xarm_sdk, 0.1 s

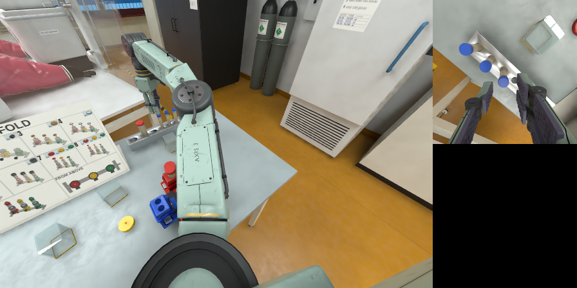R 893 60 162, -1 0 -100, -90 44 1, 34. Base. Head -17 46. Camera 233 -23 549, 67 -20 -72, -29 -96 0
arm.set_servo_cartesian([892.8, 60.1, 162.2, 179.3, -0.1, -115.9])
arm.set_gripper_position(244)
base.move(0.0, 0.0, 0.0)
head.move(-17.1, 45.9)

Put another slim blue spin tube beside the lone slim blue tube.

arm.set_servo_cartesian([897.0, 60.8, 158.4, 179.9, 0.0, -115.9])
base.move(-0.1, 0.2, 0.0)
head.move(-17.0, 45.9)
